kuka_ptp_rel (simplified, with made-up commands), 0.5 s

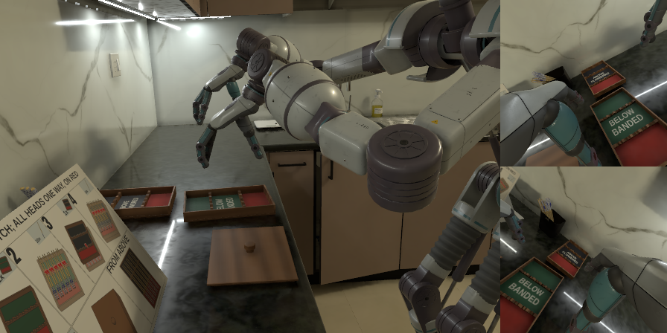R joints 74 65 -40 121 -124 82 -135, 677 -332 1067, 0 0 -100, 100 0 0, 119, tips 21 -14 152, 30 130 154, 6 130 155. L joints 86 25 -63 112 41 -92 66, 687 -76 1003, -8 -12 -99, -99 13 6, 119, tips 21 14 152, 34 -130 154, 9 -130 154. Torso joints 471. Base. Camera 839 995 1284, -18 -94 -28, -98 19 -4

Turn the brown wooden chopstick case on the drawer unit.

R: PTP_REL {A1 0.08, A2 -0.06, A3 0.00, A4 0.00, A5 -0.01, A6 0.09, A7 0.00}
L: PTP_REL {A1 9.16, A2 -7.74, A3 -14.08, A4 -6.34, A5 -1.99, A6 3.26, A7 7.26}
